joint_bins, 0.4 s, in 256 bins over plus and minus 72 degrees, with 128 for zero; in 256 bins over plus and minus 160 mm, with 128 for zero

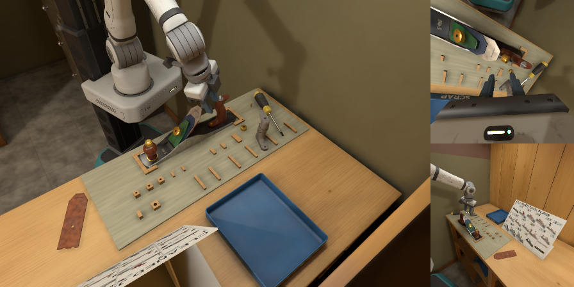R joints 19 13 104 21 65 -40, 528 -90 973, 10 30 -95, -21 94 28, 33. Torso joints 367. Camera 893 -594 1510, -38 54 -75, 81 58 1

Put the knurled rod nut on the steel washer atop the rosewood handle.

115 133 125 118 123 62 77 128
